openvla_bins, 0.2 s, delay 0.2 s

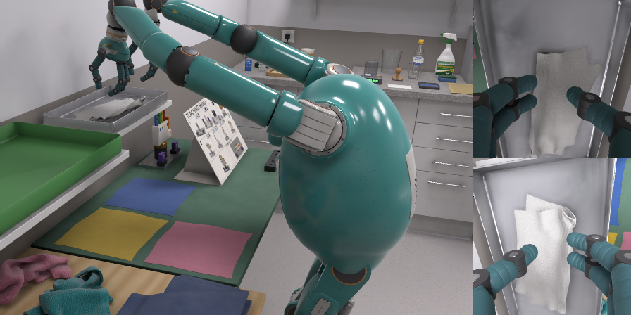R -313 -268 1602, -30 85 43, 91 39 -14, 30, tips 0 -24 145, 12 23 147, -12 23 147. L -372 -201 1439, -29 86 42, -91 -38 15, 30, tips 0 24 145, 12 -23 147, -12 -23 147. Base. Camera 776, 3 -93 -36

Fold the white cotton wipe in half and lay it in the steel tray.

128 128 128 128 128 128 60 128 128 128 128 128 128 128 128 128 128 128 128 128 128 128 61 128 128 128 128 128 128 128 128 128 128 128 128
